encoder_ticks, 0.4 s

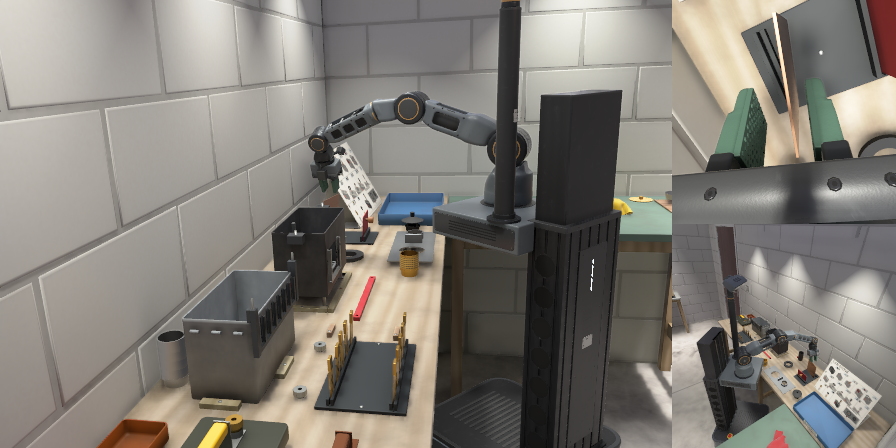R joints -29 62 52 -22 67 -82, 630 247 189, 18 -29 -94, -86 -50 -1, 32. Torso joints 585. Base. Camera -1037 1393 594, 79 -55 -26, -58 -81 -4
1713,2751,2635,1798,2814,1115,32,585,0,0,2048

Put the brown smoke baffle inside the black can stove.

1713,2773,2629,1797,2804,1123,32,585,0,0,2048
